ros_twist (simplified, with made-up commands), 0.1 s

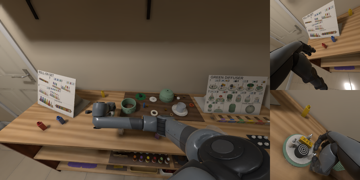R 610 -59 41, 4 -8 -100, 86 -50 8, 8, tips 17 29 107, 25 63 109, 6 44 74, -13 40 66. L 427 428 292, -1 1 -100, -100 0 1, 96, tips 17 13 122, 29 -106 123, 6 -107 125, -18 -107 121. Base. Head -25 38. Camera 128 -36 612, 71 -33 -62, -43 -90 0

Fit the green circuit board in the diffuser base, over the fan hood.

right_twist: {linear: {x: 0.004, y: -0.005, z: 0.050}, angular: {x: 0.00, y: 0.00, z: 0.00}}
right_gripper: {position: 0.008}
right_thumb: {thumb_x: 0.000, thumb_y: 0.000, thumb_z: 0.000}
right_index: {index_x: 0.000, index_y: 0.000, index_z: 0.000}
right_middle: {middle_x: 0.000, middle_y: 0.000, middle_z: 0.000}
right_ring: {ring_x: 0.000, ring_y: 0.000, ring_z: 0.000}
left_twist: {linear: {x: 0.000, y: 0.000, z: 0.000}, angular: {x: 0.00, y: 0.00, z: 0.00}}
left_gripper: {position: 0.096}
left_thumb: {thumb_x: 0.000, thumb_y: 0.000, thumb_z: 0.000}
left_index: {index_x: 0.000, index_y: 0.000, index_z: 0.000}
left_middle: {middle_x: 0.000, middle_y: 0.000, middle_z: 0.000}
left_ring: {ring_x: 0.000, ring_y: 0.000, ring_z: 0.000}
cmd_vel: {linear: {x: 0.000, y: 0.000}, angular: {z: 0.00}}
head: {pan: 0.00, tilt: 0.00}
